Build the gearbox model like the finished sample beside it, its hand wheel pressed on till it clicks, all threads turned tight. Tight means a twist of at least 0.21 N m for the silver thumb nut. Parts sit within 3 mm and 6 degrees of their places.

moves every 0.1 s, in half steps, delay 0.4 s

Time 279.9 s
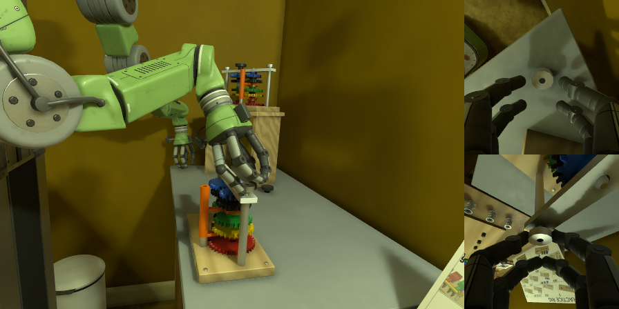C511 R510534367547582467558500582022t518480646i518518646m482506642r482494642e439502326 L449576564516598494535500593042t519529646i518472647m482472647r482528646e427497494

Lt500497500i500503500m500503500r500498500
L501498498500498500500t500492500i500508500m500509500r500492500
Lt500488500i500512500m500512500r500488500
Lt500497500i500502500m500502500r500498500
Lt500496499i500507498m500507498r500494498
Lt500492497i500514495m500512495r500488496
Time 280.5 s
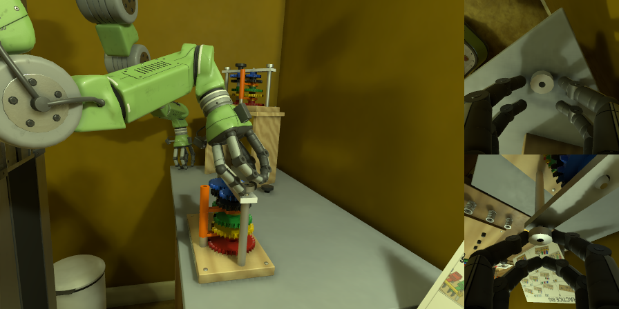C511 R510534367547582467558500582022t518480646i518518646m482506642r482494642e439502326 L449578565516598494535500594039t519527646i518473647m482473647r482528646e427497494

Lt500487495i500520492m500519492r500481493
Lt500487495i500518493m500514494r500486494
Lt500485495i500519493m500510497r500490496
Lm500506499r500494498
L498494499
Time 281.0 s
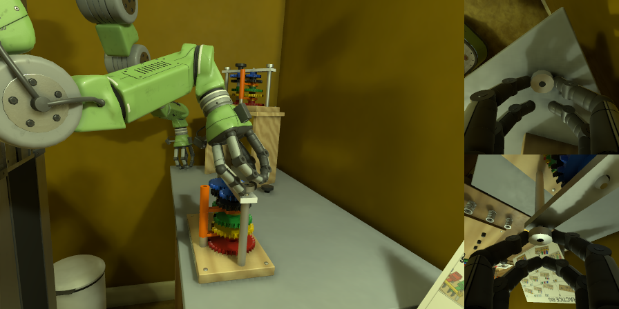C511 R510534367547582467558500582022t518480646i518518646m482506642r482494642e439502326 L449578565516598494535500594024t519521646i518480646m482487644r482514644e427497494

L499488497500502500500i500520493
L503472488500504500500
L508456474500504500500
L518448445500508500500e502536444
L527448417498514499500e502546425
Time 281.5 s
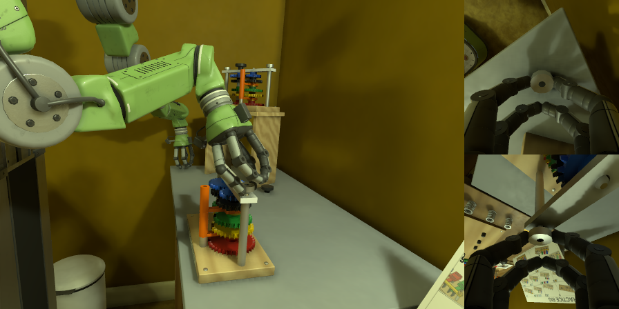C511 R510534367547582467558500582022t518480646i518518646m482506642r482494642e439502326 L449577565516598494535500594023t519519646i518481646m482495642r482507642e427497494

L532454401498518499500e503542419
L534458397498518499500
Re502508504 L537462399497518498500e501514459
L544462400497516498500
L552462405498514499500
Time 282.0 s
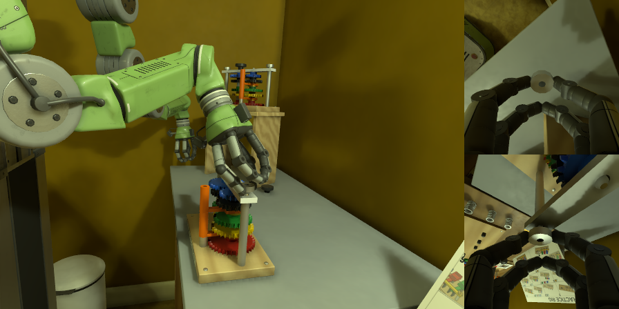C511 R510534367547582467558500582022t518480646i518518646m482506642r482494642e439502326 L453565551516598494542499591023t519519646i518481646m482495642r482507642e427505482

L560464408497514501500
L568464414497514501500
L574466420499512502500
L580466426499510502500
L585468429497510501500
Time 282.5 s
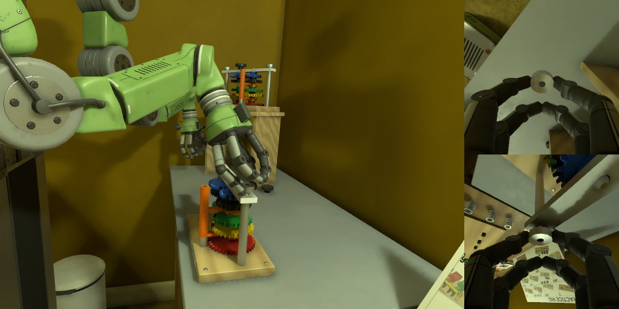C511 R510534367547582467558500582022t518480646i518518646m482506642r482494642e439503326 L465555525515598491555499584023t519519646i518481646m482495642r482507642e428510462

L586468432499508502500
L586468432500508500500
L581468427500508500500
L576468424500508500500
L570468418500506500500
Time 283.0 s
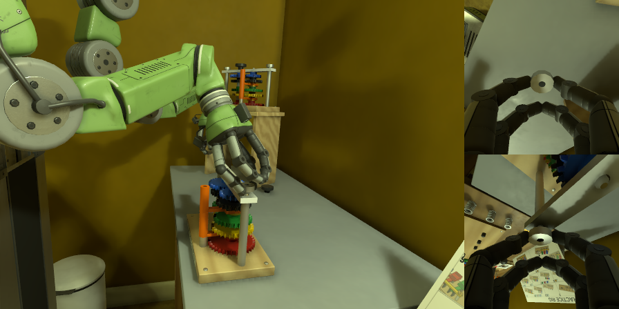C511 R510534367547582467558500582022t518480646i518518646m482506642r482494642e439503326 L485546505513599490563500578023t519519646i518481646m482495642r482507642e432507453

L565468415500506500500
Ri500485495 L555468409500506500500
L545470401500506500500
L532472396498506499500
L517474394498506499500
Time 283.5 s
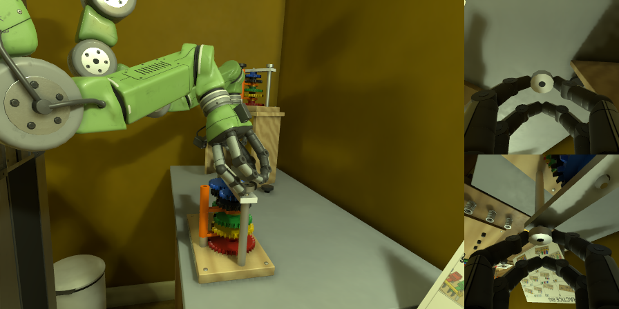C511 R510534367547582467558500582022t518480646i518518646m482506642r482494642e439503326 L508537482510599491568500573023t519519646i518481646m482495642r482507642e440500449

L499478393498506499500
L483482393498506499500
L462486397497508498500
L447490405497508498500
L441496415496506500500
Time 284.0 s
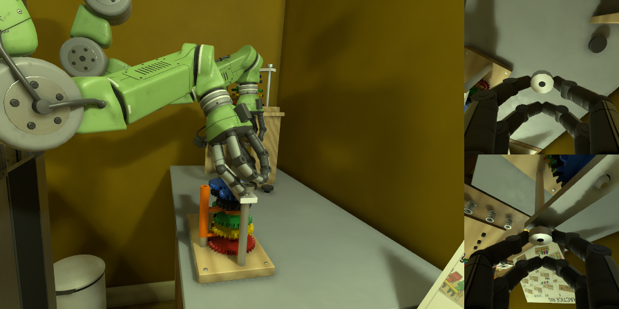C511 R510534367547582467558500582022t518480646i518518646m482506642r482494642e439503326 L516530457510599491572499570023t519519646i518481646m482495642r482507642e441497443

L440502424496506500500
Re500502500 L449510436e443496495
Rt500514495i500486495m500498499r500502499 L461514452497504501500
Rt500512496i500488496m500500499r500500499 L475518472
Rt500508497i500494498m500506502r500494502 L487520486
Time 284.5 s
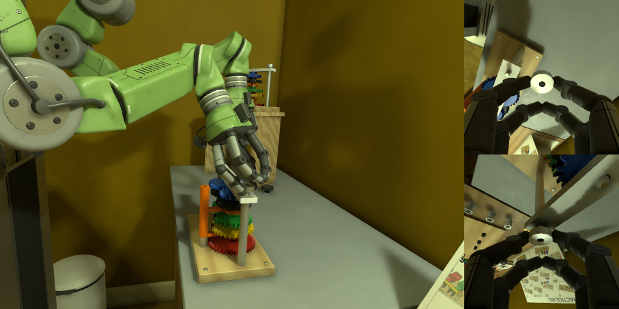C511 R510534367547582467558500582022t519480646i518519646m482506642r482494642e439503326 L504527431511599489576499565023t519519646i518481646m482495642r482507642e428496435

Rt500510497i500492498m500503502r500497502 L496510495
Rt500511496i500490497m500501501r500499501
Rt500513495i500487496m500496498r500504498 L499500502498500499500
Rt500514495i500485495m500494497r500506497
Rt500515494i500484494m500493497r500507497
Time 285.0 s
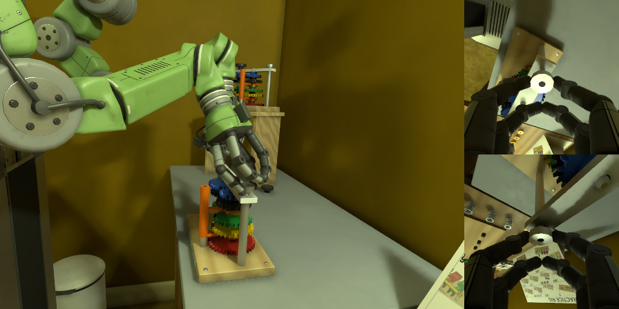C511 R510534367547582467558500582023t519480646i518519646m482509642r482491642e439503326 L496531422511599487577500563023t519519646i518481646m482495642r482507642e418497434

Rm500496498r500504498
hold
L499500502
hold
L499500502
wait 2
L500500500
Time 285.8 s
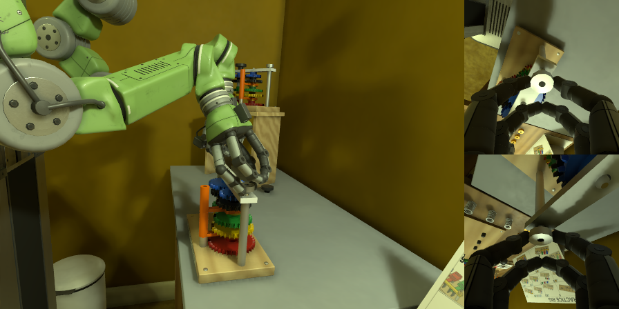C511 R510534367547582467558500582022t519480646i518519646m482506641r482494641e439503326 L496532422511598486577500563023t519519646i518481646m482495642r482507642e418497434

L500504500
L500510500
L500510500
L500510500
L498508499
L498510499
L499510502
L499508502
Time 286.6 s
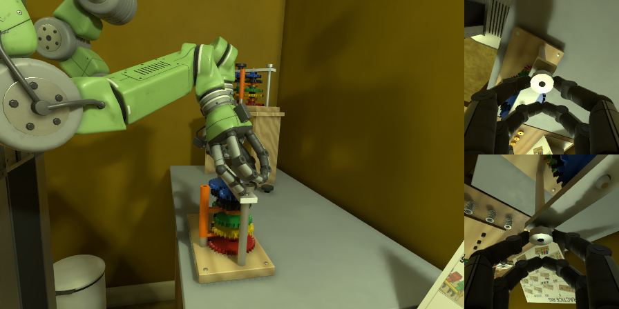C511 R510534367547582467558500582022t519480646i518519646m482506641r482494641e439503326 L496533422511598486577500563023t519519646i518481646m482495642r482507642e417498434

L500504500
hold
hold
L500500500
hold
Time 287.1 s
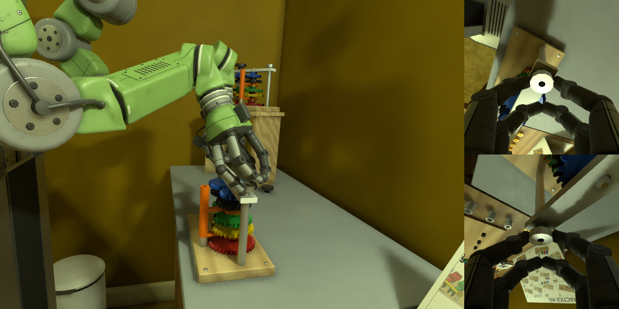C511 R510534367547582467558500582022t519480646i518519646m482506641r482494641e439503326 L496535422511598486577500564023t519519646i518481646m482495642r482507642e417499434

hold
hold
L500500500
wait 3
Rt500510496i500488496m500497499r500503499 L500502500t500490496i500514495m500504498r500496498
Rt500503499i500497499m500499500r500501500 L500504500t500497499i500504499m500500499r500499499
Rt500499500i500501500m500501500r500499500 L500504500t500501500i500499500m500499500r500501500
R500500500500494500500t500499500m500501500r500499500 L500504500500494500500t500501500i500499500m500498500r500502500
R502498501503470506500t500499500i500502500m500502500r500498500e481510485 L503502502506470506500t500502500i500499500m500498500r500503500
R502496501505446515500t500498500i500503500m500503500r500497500 L504498505510446510500t500502500i500498500m500498500
R502496501506434517500t500494500i500506500m500510502r500490502 L506496506511434513500t500506500i500494500m500490502r500510502
R503498502504432516500t500493500m500514503r500486503 L506500506510430515500i500493500m500485503r500513503
R502500504502430517500t500496500m500514504r500486504 L505502507505430515500i500496500m500485504r500513504e528480495
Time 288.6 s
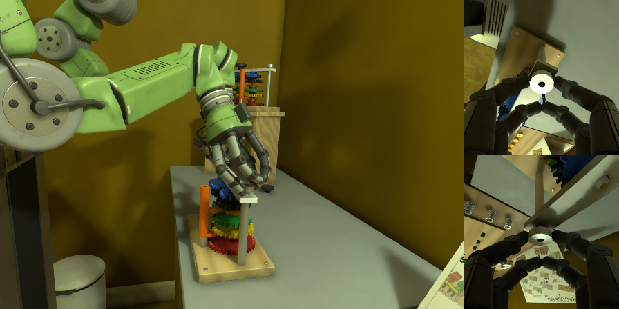C511 R510534367547582468556500583026t519478646i518520646m482508642r482492642e439503326 L497536422511598487576500565026t519521646i518479647m482493642r482509642e417499435

R503500506501428519500t500501500i500502500m500510503r500490503 L503500511503430511500i500499500m500489503r500509503e523492497
R502500508497428517500t500502500m500506502r500494502 L502500513501430505500m500493502r500506502e513498498
R502500508495430516500 L500500512501430503500e504500500
R499502506493430517500 L497500512500430500500r500502500e499500502
R499502506490430517500m500501500r500499500e546514536 L496498511500430500500e495500501
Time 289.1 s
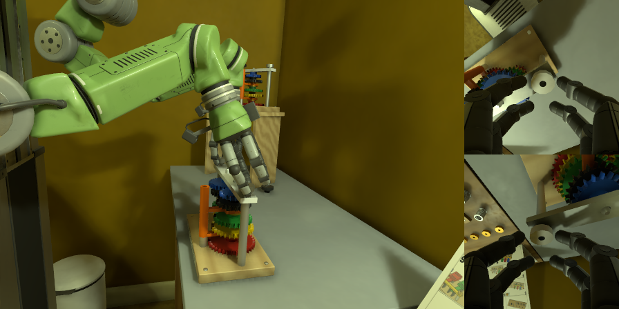C511 R511534368543590499502500600038t519471646i518526646m482520645r482480645e428505323 L498536424502600499528500596039t519527646i518472647m482480645r482521645e423494434

R496502507487430515500m500501500r500499500 L494500510500430500500e495504501
R496500507486430513500e529504514 L495500509500430500500e495504501
R495500509484430512500 L493498508501430498500
R493502508482430511500 L490500506500430500500e490502501
R492502507483430506500 L489500507500432500500
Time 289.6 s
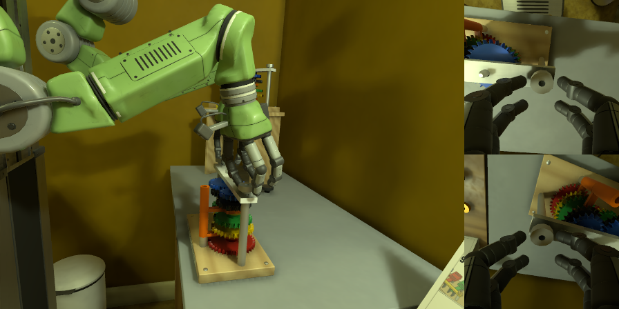C511 R511535371520597517436500577038t519473647i518527646m482526646r482474646e435507335 L498536427500600500457500590039t519527646i518473647m482474647r482527647e424494434

R490502506484432504500e514496504 L490498506500432500500e493502500
R488502505483432502500e511500504 L488500505500430500500e490502501
R487500502484430500500 L487500502500430500500
R487500499491432499500 L488498500500430500500e490500501
R488500497497432501500 L487498499500430500500e493508500
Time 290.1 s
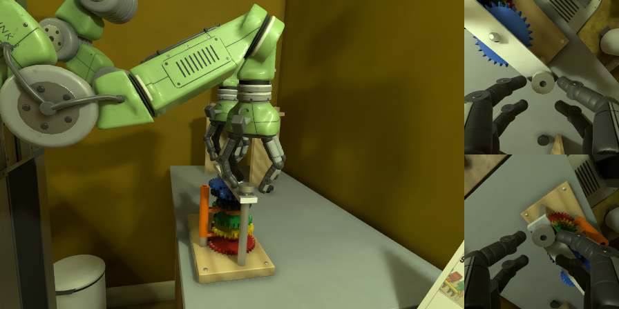C511 R509536373502600509402500521038t519473647i518527646m482527646r482473646e443503338 L496536429500600500411500546039t519527646i518473647m482473647r482527647e421494434

R489500496500430500500 L487498499500430500500e490504501
R490500494500430500500 L488500497500430500500e490500501
R489500491500430500500 L489500496500430500500e493502500
R491498492500436500500 L490500494500430500500e493502500
R493498496500460500500 L491500492500430500500e493500500
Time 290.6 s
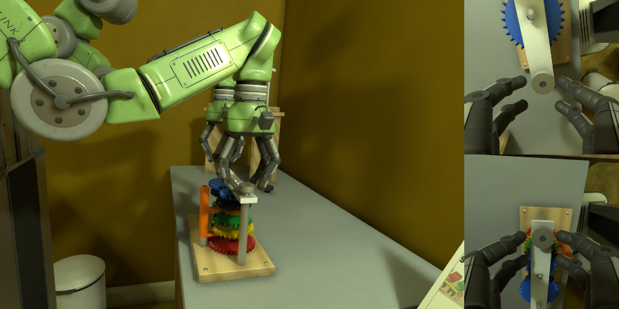C511 R506536373500600500410500457038t519473647i518527646m482527646r482473646e443501338 L493536430500600500402500483039t519527646i518473647m482473647r482527647e419494434

R497500498 L491500492500430500500e493500500
R498500499500498500500 L492500491500430500500e496502500
L493500489500430500500e497500501
L494498490500430500500e497500501
L496498491500436500500e497496501
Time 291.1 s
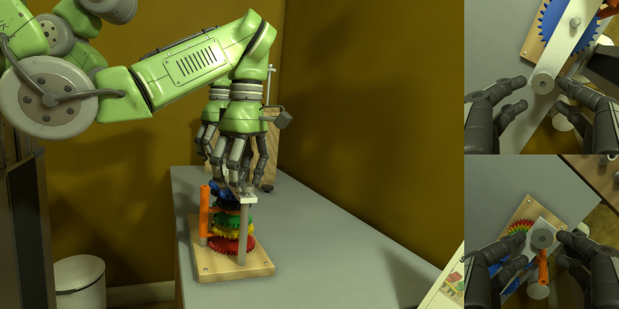C511 R504536371500600500441500419038t519473647i518527646m482527646r482473646e442501337 L491536429500600500428500430039t519527646i518473647m482473647r482527647e417494435

L497500494500460500500
hold
L498500499500498500500
hold
hold
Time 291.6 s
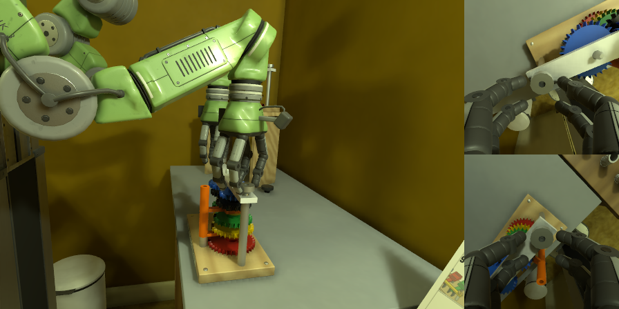C511 R504536371500600500442500418038t519473647i518527646m482527646r482473646e441501337 L489536426500600500484500401039t519527646i518473647m482473647r482527647e416494435

hold
hold
hold
Re493490496
L497498501
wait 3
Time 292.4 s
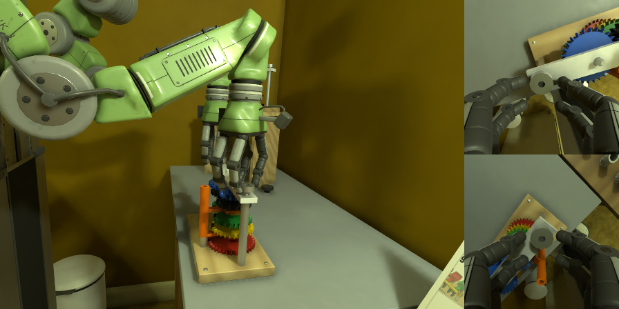C511 R504536371500600500442500419038t519473647i518527646m482527646r482473646e441501337 L489536426500600500490500400039t519527646i518473647m482473647r482527647e415494435

Rt500505500i500495500m500495500r500505500e496494495 Lt500495500i500506500m500506500r500494500
R497498501t500511500i500490500m500489500r500511500 L498500499500502500500t500489500i500511500m500511500r500489500
R497500501500502500500t500505499i500493499m500492498r500508498 Lt500495499i500507498m500507498r500493498
R497500501t500518493i500474490m500473489r500527489 L499498502t500482493i500527489m500527489r500473489
R497500501500502500500t500530483i500457474m500459474r500541474 L499498502500502500500t500469483i500545472m500542473r500458473
R499498502501510498500t500539475i500448460m500454464r500546464 L499498502500510500500t500460475i500552460m500547463r500453463
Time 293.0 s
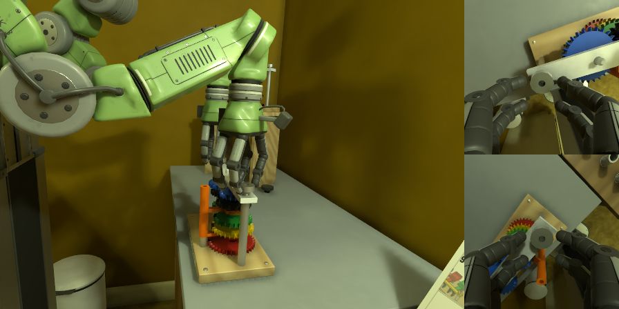C511 R504536371500600500442500419033t519476647i518525646m482525647r482475647e441500336 L489536426500600500490500400033t519525646i518475647m482476647r482524647e415494435

R503498506501550498500i500449461m500465472r500535472 L500498507500548500500m500536471r500464471
R508498509500592500500t500539475i500448459m500463471r500537471 L502498513501588498500t499460474i500552460m500537470r500463471
R513498510500612500500 L505498515501608498500
R515498506500618500500i500448460 L511498513500612500500t499461475
R515498502500618500500e509486505 L512498511500614500500
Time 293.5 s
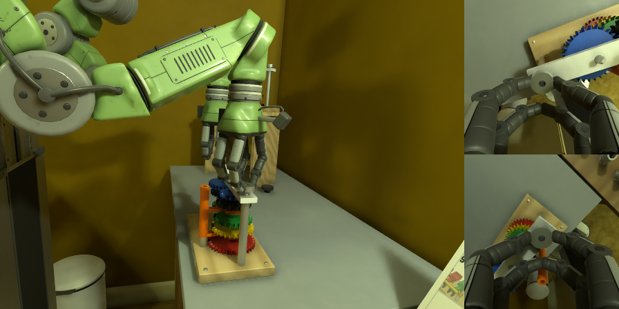C511 R504536372500600500439500421021t519482645i518519645m482505640r482495640e441500336 L489536426500600500486500401021t519519645i518482645m482496640r482505640e415494435

R514498499500616500500 L514498508500614500500
R515498495500618500500e509504505 L514498504500614500500e510482499
R514498492501618498500e509512505 L513498501500612500500e507470500
R510498490498618499500e505502503 L514498496498612499500
R508498486500618500500e502496501 L513498494498612499500
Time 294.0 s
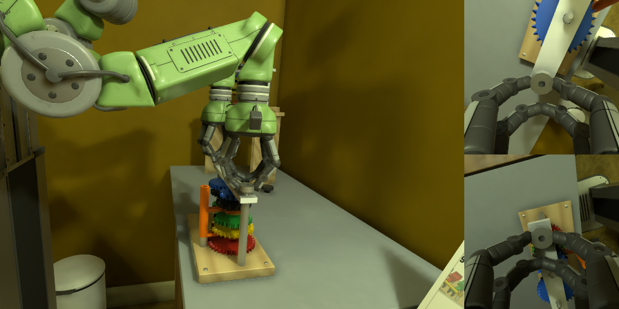C511 R508536373500600500402500518020t519483645i518519645m482505640r482496640e443494338 L492537429500600500407500463021t518518645i518481645m482496640r482504640e420500434

R505498484500616500500e500500500 L512498491500612500500e515496497
R500498484500616500500e496502500 L510498487500612500500
R497498485500616500500e495502497 L506498485500612500500e508490498
R493498484500618500500e490502497 L503498483500614500500
R490498485500618500500e489500496 L498498483500614500500e503492499
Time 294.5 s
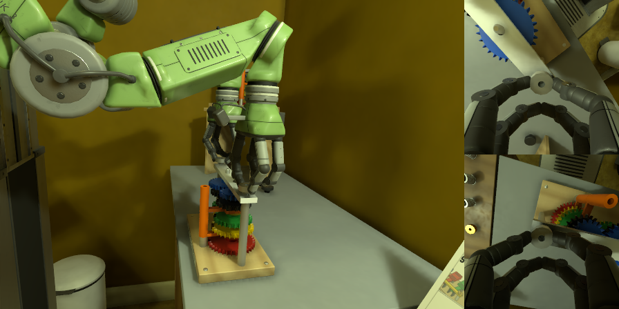C511 R511536370500600500471500596020t519483645i518519645m482504640r482496640e444495339 L496537429500600500421500561021t518518645i518481645m482496640r482504640e423498434

R486498488500618500500e487500495 L496498484500614500500e497490498
R484498491498618499500e485500494 L493498484500612500500e494494499
R482498494500618500500e485500494 L488498484500612500500e493498500
R483498497500616500500e485500494 L485498487500612500500e490500501
R483498502500616500500e488500493 L483498490500612500500e487498502
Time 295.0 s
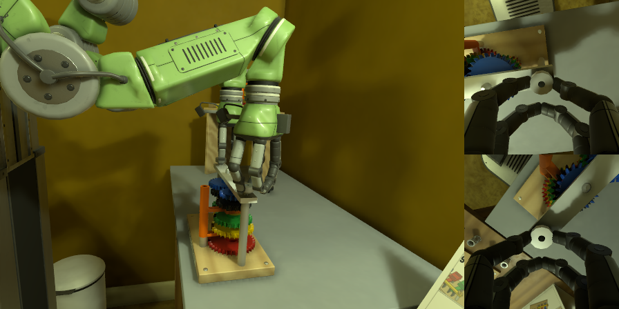C511 R510536366500600500563500578020t519482645i518519645m482504640r482496640e442495338 L498536425500600500504500600021t517518645i518481645m482496640r482504640e425497434

R481498505500618500500e488500493 L481498493500612500500e486498501
R484498507500618500500e491500492 L479498497500612500500t501461475i499552460r500463470e485500503
R487498511500618500500e494498494 L478498501500612500500i499552460e485500503
R489498512500610500500e494492494 L479498504502612501500i499552460
R493498508500570500500 L482498508502612501500i499552460e485504503
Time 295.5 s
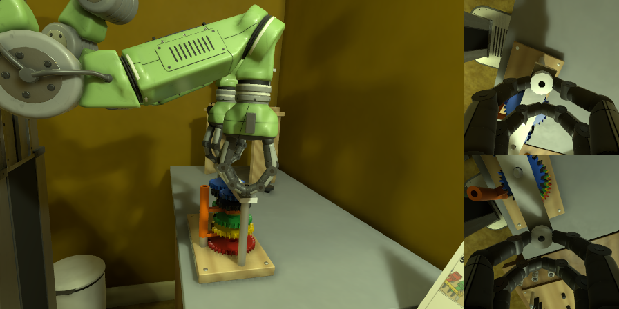C511 R506536365500600500598500480020t518482645i518518645m482504640r482496640e438495336 L496537421500600500589500546021t517518645i518482645m482496640r482504640e423497434

R496498502 L484498512500604500500i498552460e487506502
L489498507500566500500i498552460e492506502
Li498552460
Li498552460
Li498552460
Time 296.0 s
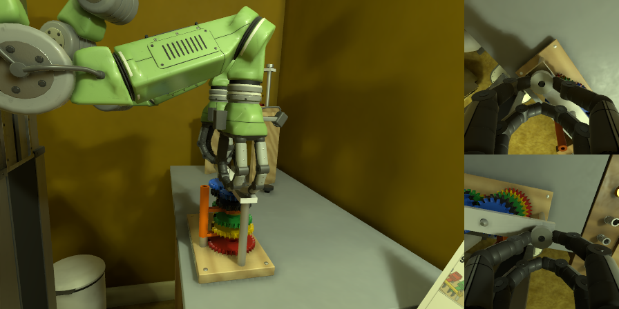C511 R503536367500600500540500408020t518482645i518519645m482504640r482496640e436493335 L491537422500600500579500439021t518518645i518482645m482495640r482504640e418498434

Rt500530484i500457473m500470479r500530479 Lt500469483i498544473m500530479r500470479
Rt500511496i500483494m500489494r500511494 Lt500489496i499517494m500512495r500489495
R498498499500498500500t500499500i500500501m500500501r500500501 L497498501500496500500t500501500i500500501m500501500r500500501
R498498499500490500500t500499500i500501500m500501500r500499500 L498498499500490500500t500501500i500499500m500499500r500501500
R499498497500478500500t500499500i500501500m500501500r500499500 L501498498500476500500t500501499i500498499m500499499r500501499
R504500493500442500500t500499499i500501499m500501499r500499499 L506500497500440500500t500501499i500498499m500499499r500501499
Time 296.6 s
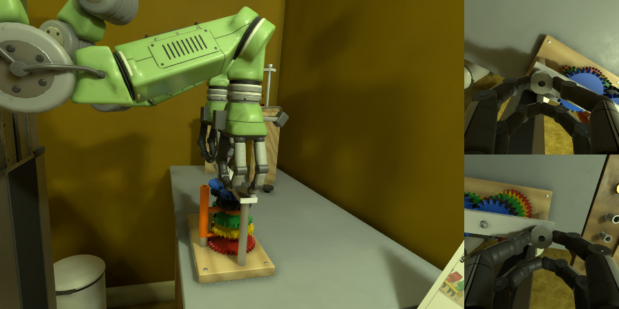C511 R503536367500600500540500409021t519482645i518519645m482505641r482495641e436494335 L490537422500600500566500424021t519518645i518481646m482495641r482505641e418498434

R509500489500406500500t500497499i500503499m500502499r500498499 L511500493500406500500t500503500i500497500m500498500r500502500
R512500491501390498500e513526510 L513500494501392498500t500502500m500498500r500502500
R514500492500388500500t500498500e516528509 L515498497501388498500i500499500
R515498495500388500500i500500501m500506502r500494502e516512509 L516498500500388500500i500499500m500494501r500506501e515494497
R517498498500388500500t500500501i500500501m500511504r500489504e514498508 L516498505500388500500t500500501m500489503r500511503e518500497
